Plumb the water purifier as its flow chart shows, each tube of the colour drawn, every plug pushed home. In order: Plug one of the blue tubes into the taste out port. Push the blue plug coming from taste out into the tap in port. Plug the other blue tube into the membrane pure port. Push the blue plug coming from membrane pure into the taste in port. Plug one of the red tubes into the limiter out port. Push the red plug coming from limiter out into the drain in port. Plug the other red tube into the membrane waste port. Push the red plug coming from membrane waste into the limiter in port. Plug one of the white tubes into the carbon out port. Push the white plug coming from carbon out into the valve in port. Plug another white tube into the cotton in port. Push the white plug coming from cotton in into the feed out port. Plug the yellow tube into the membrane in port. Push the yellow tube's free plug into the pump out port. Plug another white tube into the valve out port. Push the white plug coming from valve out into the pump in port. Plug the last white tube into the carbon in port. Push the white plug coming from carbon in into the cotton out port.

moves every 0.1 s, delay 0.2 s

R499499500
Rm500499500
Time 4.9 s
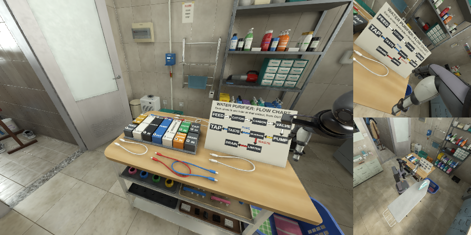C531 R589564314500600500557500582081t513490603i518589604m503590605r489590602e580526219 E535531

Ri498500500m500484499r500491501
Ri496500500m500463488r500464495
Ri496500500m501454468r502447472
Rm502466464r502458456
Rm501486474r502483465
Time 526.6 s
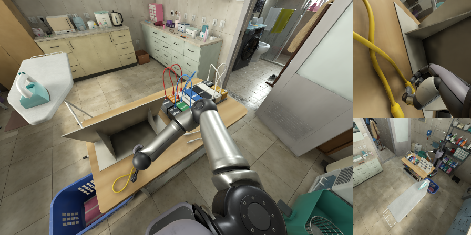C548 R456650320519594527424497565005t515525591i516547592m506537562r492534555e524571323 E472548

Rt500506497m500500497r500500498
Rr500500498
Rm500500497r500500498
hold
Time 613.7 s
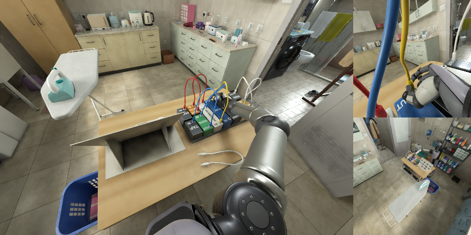C548 R560628416428546551557497582003t515527591i516548591m506537553r492536547e577577307 E472548

R501507498504500497500t502520489i504481486
R501506499504500497500t502522487i505479483
R501507499504500497500t502524485i505478481
R500507500503500497500t502525484i506477480
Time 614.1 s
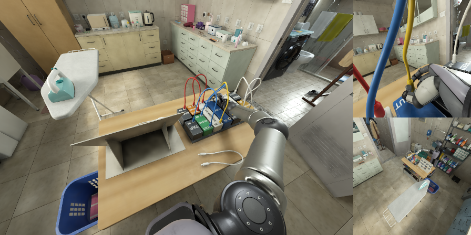C548 R560629416430546554556490582003t517528590i516548591m506538552r492536547e578579307 E472548

R499508500503500497500
R498509500502500497500
R497509500503500497500
R497509499502500497500
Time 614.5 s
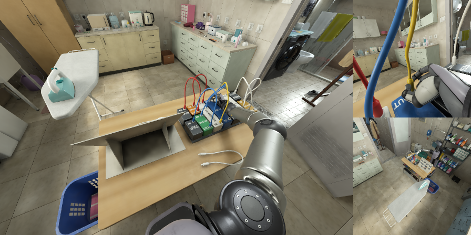C548 R561630416431545556556484581002t518529590i515548591m506538552r492536547e578581307 E472548

R498510498502500497500
R499510498
R500510499500500498500
Rt498522485i506476479
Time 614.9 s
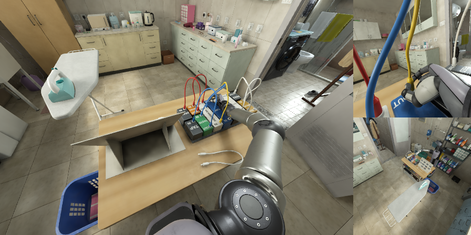C548 R561630416432545559556479580002t519529590i515548591m506538552r492536547e577582307 E472548

R499510499500500498500
R498510499501500498500t499523483i506477481
R498510498502499497500
R498510498502499497500
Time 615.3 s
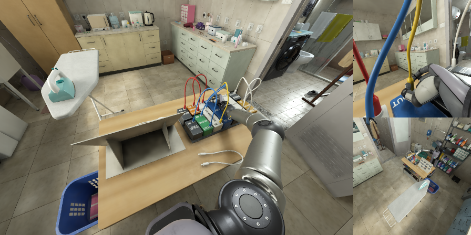C548 R561630416433545559556477580001t520529590i516548591m506538552r492536547e577582308 E472548

R499510497501500497500
R499509497500500498500
hold
R499509498
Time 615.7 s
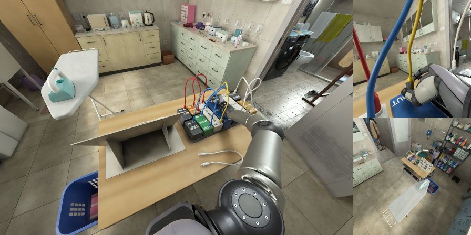C548 R561631416434544561555473579001t521530589i515549591m506538552r492536547e577583307 E472548

hold
hold
R499502498
R499498499500500500500t499517489i505480487
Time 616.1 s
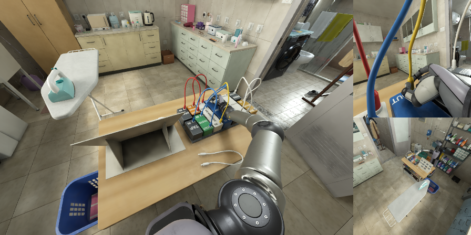C548 R561631416434544561555472579001t521531589i515549592m506538552r492536547e577583307 E472548

Rt499506497i501492497
R499498499t500499500i500501500
Rt500498500i500502500
Rt500497499i500503499
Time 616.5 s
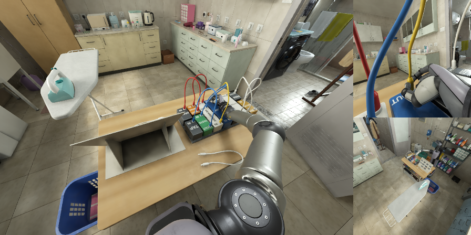C548 R561631415435545561555472579002t520529590i515549592m506538552r492536547e578582306 E472548

Rt500497499i499503499
Rt497494500i499505499m500499504r500499503
Rt496496501m500499505r500499504
Rt496498501i500502500m500500505r500499505
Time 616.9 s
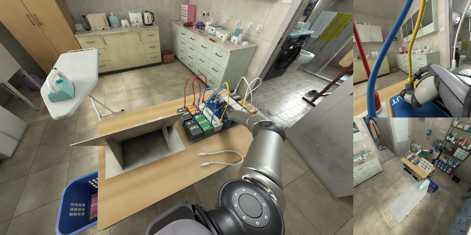C548 R560631415434545561555472579007t520526589i515553591m506538553r492536547e578582306 E472548

Rt497499501m500500505r500499504
R500498499m500500504r500499504
R502497497m500499504
R505495495t499500500
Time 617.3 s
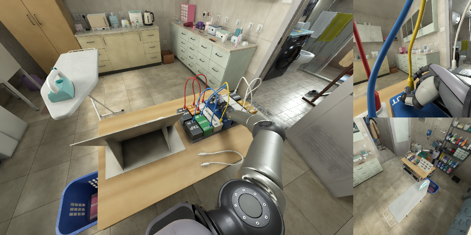C548 R560631415434544561555472579012t516523590i515556591m506537560r492534553e578582306 E472548

R510492492500500502500
R513489490499500504500
R513488490498500510500
R512487491498500516500
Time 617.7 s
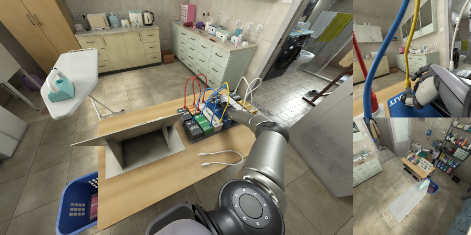C548 R563629414434544561555473579012t515522590i515556591m506536562r492534555e579581305 E472548

R510487493498500520500
R509488493497500521500
R508488489497500521500
R507489483498500519500
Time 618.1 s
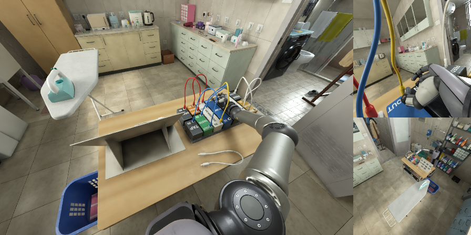C548 R567625411427533560559485580011t515523590i515556591m506536563r492534555e583580302 E472548

R505489471499500514500
R503490461
R501490452
R501491447501501501500
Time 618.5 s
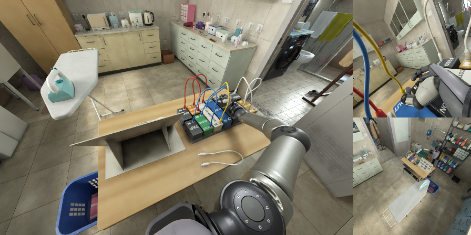C548 R569621405422519560561500580011t515523590i515556591m506536563r492534555e587578297 E472548

R504489446501504500500e526492448
R508488447500508500500e522492447
R514486450499512499500e518489446
R519486451499516499500
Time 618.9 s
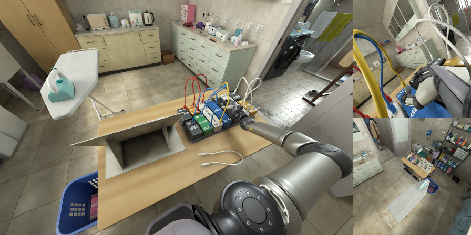C548 R571618388424517562563500578011t515523590i515556591m506536563r492534555e597576281 E472548

R524489453502518501500
R527495454504519503500
R528499456507519504500
R527502459507518505500
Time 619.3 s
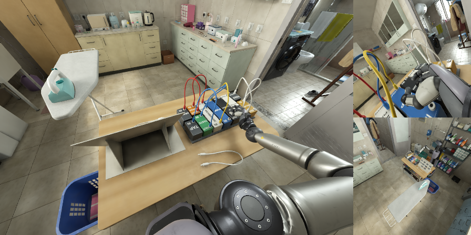C548 R578614371437517575577500564011t515523590i515556591m506536563r492534555e602572263 E472548

R522503466507515504500
R515502475505511503500
R508501486
R503500494501503501500
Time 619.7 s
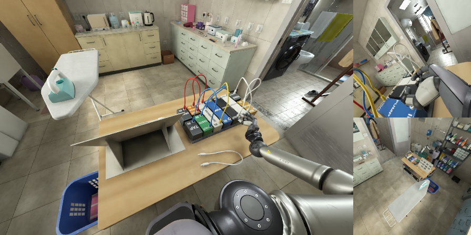C548 R588615358453508588588500547011t515523590i515556591m506536563r492534555e603570252 E472548

hold
hold
hold
hold
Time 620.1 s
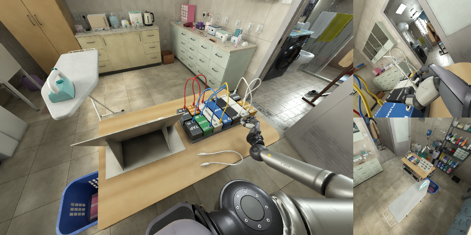C548 R590615356456506590590501544011t515523590i515556591m506536563r492534555e603571249 E472548

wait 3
R498498501
R498493501e500492502
R498484501e500485501
R499475500e500477499
R499468500e500472497
R499468499e500471498
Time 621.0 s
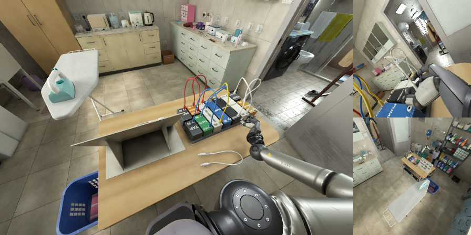C548 R589614356456506590590501544011t515523590i515556591m506536563r492534555e603570250 E472548

R499469500e500471499
R499472500e500472501
R499472500e500473501
R499472500e500472501
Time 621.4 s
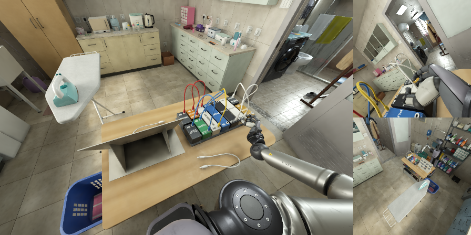C548 R589613356456506590590501544011t515523590i515556591m506536563r492534555e603570249 E472548

R499472500e500472501
R499473500e500473501
R499478500e500476503
R499485500e500483504
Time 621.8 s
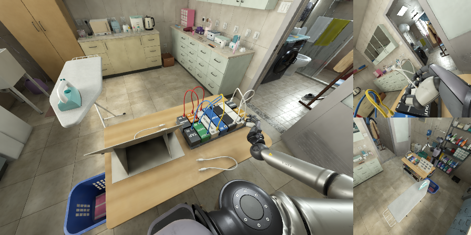C548 R589613356456506590590501544011t515523590i515556591m506536563r492534555e603570249 E472548

hold
hold
hold
hold
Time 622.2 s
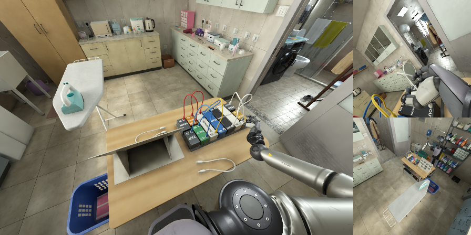C548 R589614356456506590590501544011t515523590i515556591m506536563r492534555e603570250 E472548

hold
R498500500
R496501501499498502500
R493504501497496507500
R488508501495493512500
R483512500493491517500
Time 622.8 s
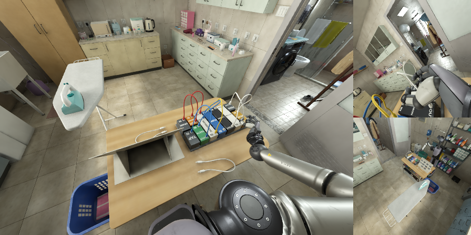C548 R589614356456506590590501544011t515523590i515556591m506536563r492534555e603570250 E472548

R478516498490489522500
R474520496486488528500
R471524494481488532500
R468529490477488535500
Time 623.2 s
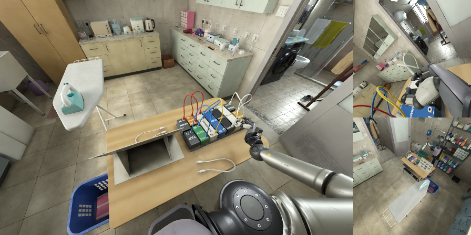C548 R584618356447503585583520552011t515523590i515556591m506536563r492534555e603570250 E472548

R467532485472489537500
R466535479466491538500
R467537473460494537500e499508494
R468539466455497535500e499507497
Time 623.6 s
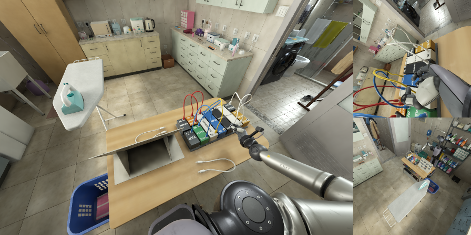C548 R574627353435499576559563551011t515523590i515556591m506536563r492534555e603573247 E472548

R471540460451501531500e499509495
R475540453447505527500e499510494
R481538447444508521500e498513496
R487535442442510515500e498513496
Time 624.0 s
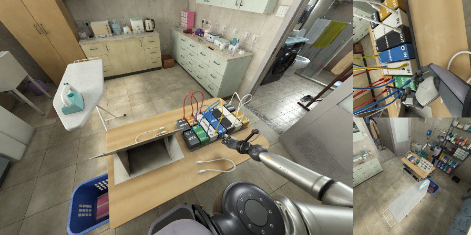C548 R563641342431507572522597512011t515523590i515556591m506536563r492534555e602577245 E472548

R494530439442512508500e498513496
R499524437444514502500e498511497
R505518438446514495500e498512497
R510512441450514490500e498511498
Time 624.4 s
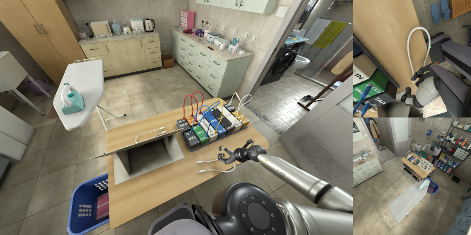C548 R558655323434538565498585448011t515522590i515556591m506536563r492534555e602581243 E472548

R513506445454513487500e498511498
R515502450459512484500e498510500
R515498456464511483500e498509501
R515495464469509483500e499507501
